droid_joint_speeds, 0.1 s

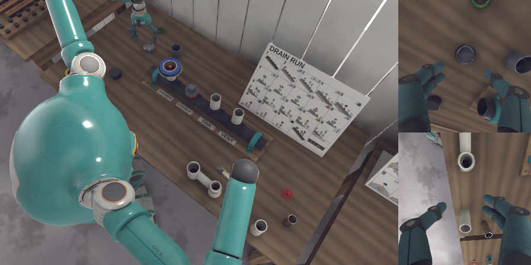R joints 100 91 -59 121 102 -92 25, 442 -286 166, 1 0 -100, 86 51 1, 67, tips 0 -43 145, 12 42 146, -12 41 146. L joints 96 127 -93 107 -73 65 -31, 335 576 87, 0 -1 -100, 87 -49 1, 74, tips 0 46 146, 12 -45 146, -12 -45 146. Torso joints 354. Base. Camera 250 -474 1101, 15 43 -89, 95 -32 1

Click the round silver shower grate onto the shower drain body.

[0.00, 0.00, 0.00, 0.00, 0.00, 0.00, 0.00, 0.46, 0.000, 0.000, 0.000, 0.000, 0.000, 0.000, 0.000, 0.000, 0.000, -0.10, -0.23, -0.16, -0.28, 0.06, -0.23, -0.15, 0.41, 0.000, 0.000, 0.000, 0.000, 0.000, 0.000, 0.000, 0.000, 0.000, 0.000, 0.000, 0.000, 0.00]
